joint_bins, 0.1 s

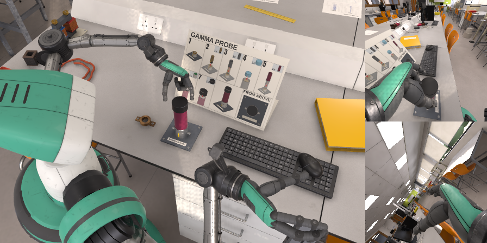R joints 29 42 1 139 134 101 -58, 391 -454 439, 82 -54 18, -56 -82 10, 96, tips 15 -12 123, 21 106 124, 4 106 125, -13 107 122, -28 104 102. L joints 110 67 -99 110 126 -51 11, 448 115 213, -32 -48 -82, -83 56 -1, 55, tips 15 1 125, 15 -94 125, 6 -44 74, -10 -40 65, -22 -40 57. Torso joints 297. Base. Camera 52 -539 1019, 33 53 -78, 83 -56 -4

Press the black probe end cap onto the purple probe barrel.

128 128 128 128 128 128 128 255 128 128 128 128 128 128 128 128 128 128 128 128 128 128 128 130 136 132 129 131 119 125 146 128 128 128 128 128 128 128 128 128 128 128 128 128 128 128 128 128 128 128
